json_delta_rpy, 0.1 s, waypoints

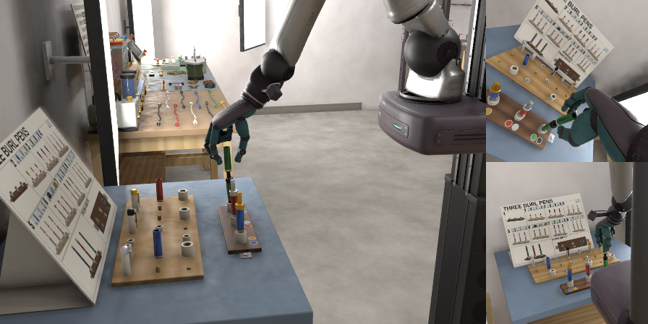R 507 -28 146, 2 -3 -100, 100 8 2, 28, tips 15 25 124, 24 69 125, 6 69 125, -10 41 63, -22 39 56. Base. Camera 542 1093 514, -6 -95 -32, -100 7 -1

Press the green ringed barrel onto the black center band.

{"arm": {"position": {"x": 0.0, "y": -0.1, "z": 11.4}, "grip": 0.30, "thumb": {"thumb_x": -0.8, "thumb_y": -0.1, "thumb_z": 0.0}, "index": {"index_x": 0.3, "index_y": 0.6, "index_z": -0.1}, "middle": {"middle_x": 0.0, "middle_y": -0.1, "middle_z": -0.1}, "ring": {"ring_x": -0.1, "ring_y": 0.0, "ring_z": 0.3}, "little": {"little_x": 0.8, "little_y": 0.6, "little_z": 1.1}}, "base": {"forward": 0.5, "left": 0.0, "turn_left": 0.0}}
